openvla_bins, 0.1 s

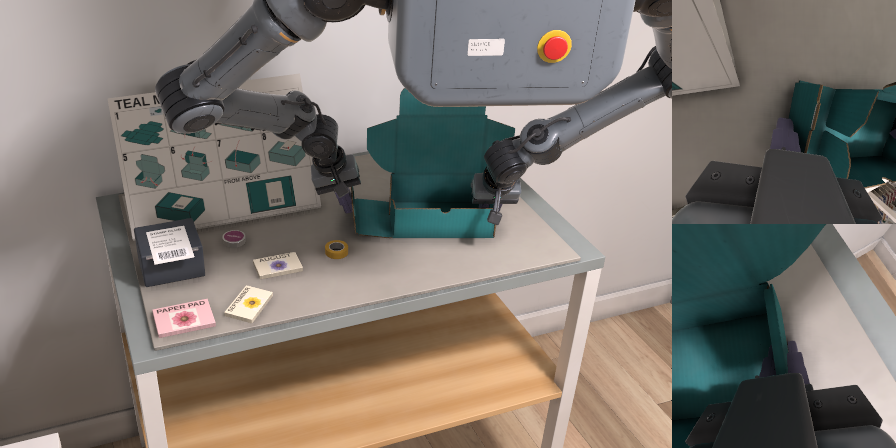R 334 -31 1846, -1 44 90, 100 0 1, 13. L 26 -42 1836, 28 65 71, 96 -24 -16, 0. Base. Camera 1016, 0 -84 -55

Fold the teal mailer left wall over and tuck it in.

128 128 128 128 128 128 22 132 123 124 133 124 131 52 128 128 128
